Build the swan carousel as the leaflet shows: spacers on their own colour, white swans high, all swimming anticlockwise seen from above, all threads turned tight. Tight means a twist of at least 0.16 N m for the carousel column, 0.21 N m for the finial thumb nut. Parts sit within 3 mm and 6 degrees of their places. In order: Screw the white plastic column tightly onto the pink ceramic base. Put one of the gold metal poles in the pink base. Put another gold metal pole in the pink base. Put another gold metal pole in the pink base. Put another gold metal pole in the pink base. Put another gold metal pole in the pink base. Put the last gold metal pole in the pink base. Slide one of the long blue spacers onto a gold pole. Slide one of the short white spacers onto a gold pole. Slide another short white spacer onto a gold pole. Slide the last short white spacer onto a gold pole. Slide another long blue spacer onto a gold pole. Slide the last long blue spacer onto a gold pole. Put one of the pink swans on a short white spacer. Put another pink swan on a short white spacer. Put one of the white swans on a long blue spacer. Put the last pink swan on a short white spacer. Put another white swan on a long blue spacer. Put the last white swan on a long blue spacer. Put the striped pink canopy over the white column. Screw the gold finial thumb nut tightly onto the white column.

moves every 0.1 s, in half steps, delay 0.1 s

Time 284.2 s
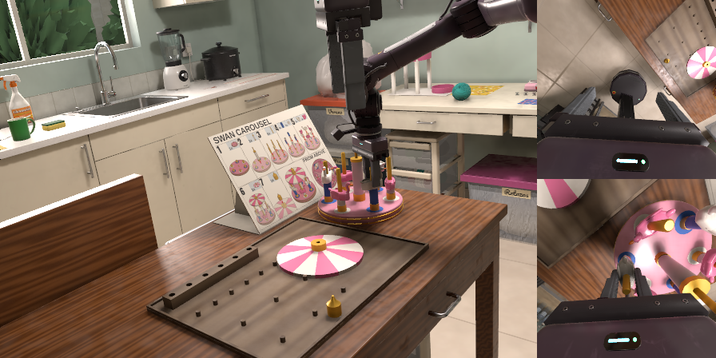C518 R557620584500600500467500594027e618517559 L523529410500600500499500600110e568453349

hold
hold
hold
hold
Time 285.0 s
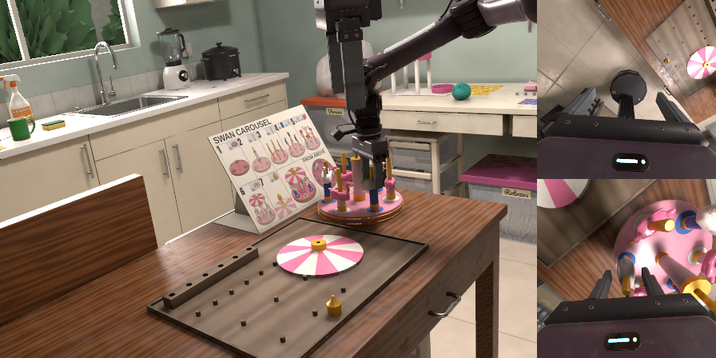C518 R557621584500600500467500594053e618517559 L523529410500600500499500600110e568453349

hold
R502478496500500500503
R499458493500498500500
R488452482502492501500
R477456467500486500500
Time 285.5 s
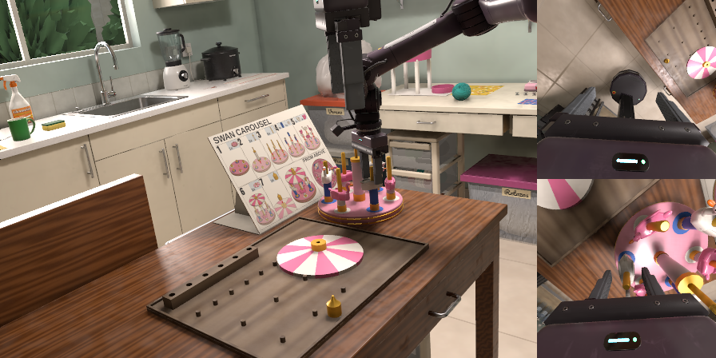C518 R556616584500600500466500594053e619516559 L523529410500600500499500600110e568453349

R460466446500476500500
R447480430500468500500
R443494424501466498500
R441504423500466500500e438504483
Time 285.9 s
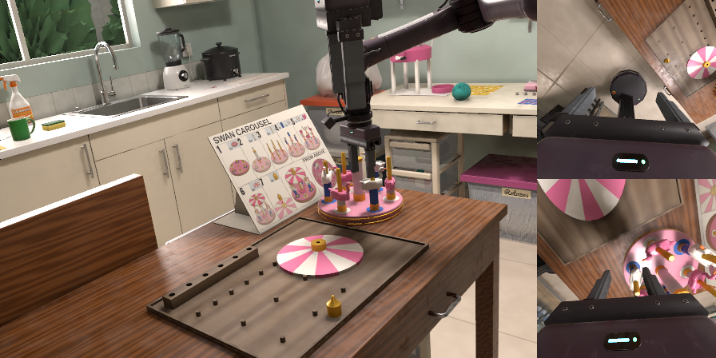C518 R548609573500600500450500587056e616514559 L523529410500600500499500600110e568453349

R441512423500466500500e434502477
R443518424500466500500
R442524421500466500500
R442528421500464500500
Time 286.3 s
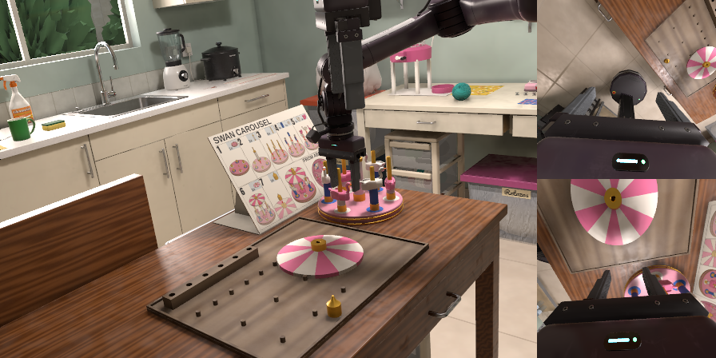C518 R533613555501600500427500568056e599516552 L523529410500600500499500600110e568453349

R443530424499464502500
R444532427499468502500
R453532437500472500500
R465528450502478501500
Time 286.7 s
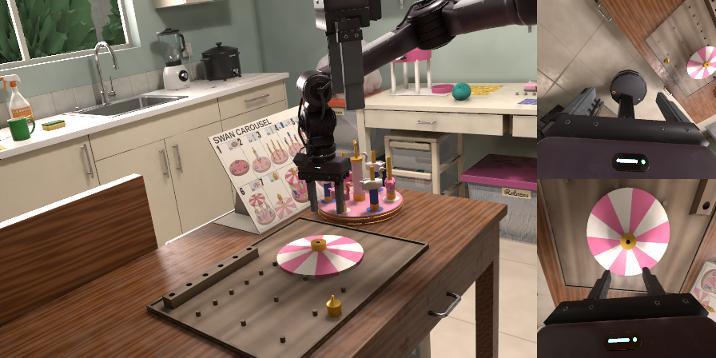C518 R521619540500600500413500549056e588520545 L523529410500600500499500600110e568453349

R478528469501486503500
R491526485
R500520496500498500500
R503514499
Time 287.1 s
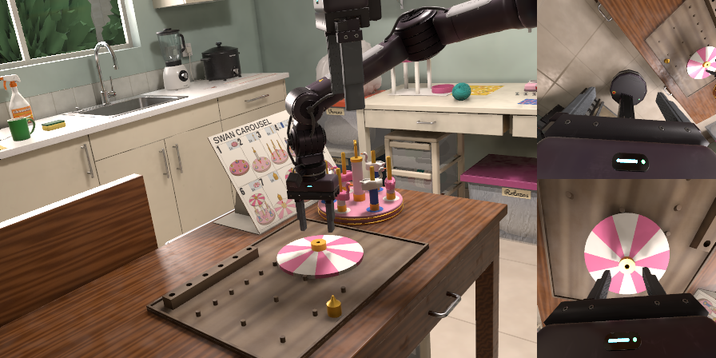C518 R515626533500600500408500538056e581523538 L523529410500600500499500600110e569453349

R503508499
hold
hold
hold
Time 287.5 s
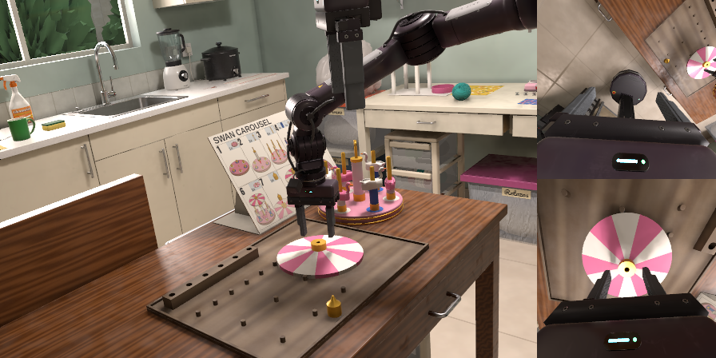C518 R515629533500600500407500538056e580525537 L523529410500600500499500600110e569453349

hold
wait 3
R508488506500500500490
R515480515
R531474535500498500500
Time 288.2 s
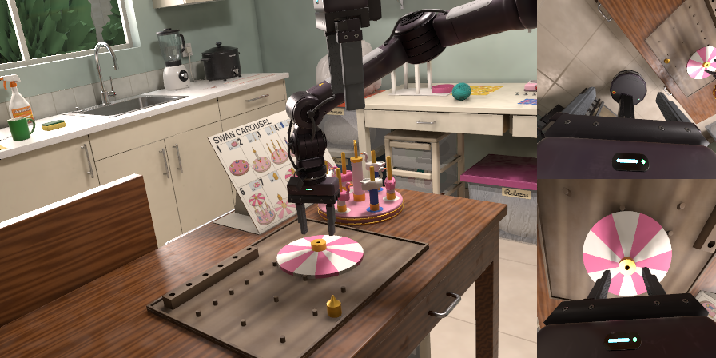C518 R515627534500600500407500538056e581524538 L523529410500600500499500600110e569453349

R548470555500494500500e541474541
R562466569499494502500e553472550
R568462576500494500500e559474546
R569460579500494500500e561474541
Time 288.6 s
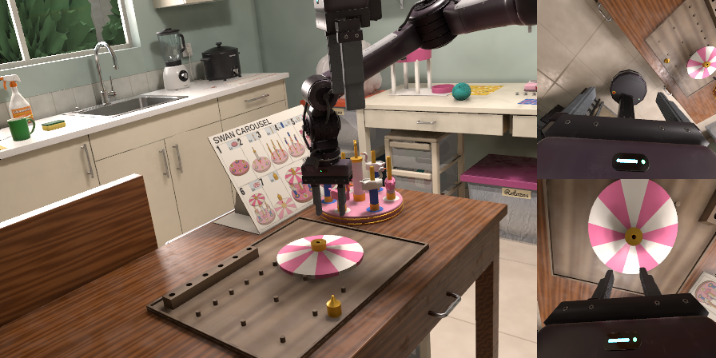C518 R526620547500600500406500535046e591519547 L523529410500600500499500600110e569453349

R567462578500494500500
R565462577500494500500
R566460575500494500500
R568462576501494498500
